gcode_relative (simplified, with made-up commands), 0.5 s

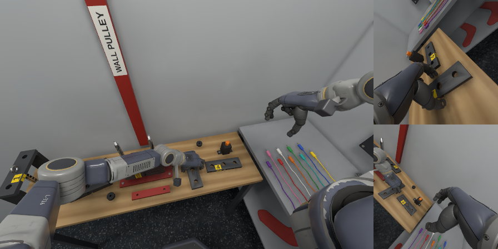R 372 -372 1145, 0 1 -100, 97 26 0, 63, tips 16 7 125, 24 86 126, 6 86 126, -10 40 66, -22 39 59. L 460 -123 784, 15 -3 -99, -3 100 -3, 69, tips 15 -5 124, 24 -89 125, 7 -88 126, -10 -40 66, -22 -39 60. Base. Head -12 48. Camera 110 -19 1509, 66 -14 -74, -22 -98 0

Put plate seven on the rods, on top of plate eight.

T1 G91 G1 X0.0 Y0.0 Z0.0 A0.0 B0.0 C0.0 S63.2
T2 G91 G1 X-0.2 Y-0.5 Z-8.5 A0.0 B0.0 C0.0 S68.5
T2 M100 (thumb) -0.2 -0.7 1.0
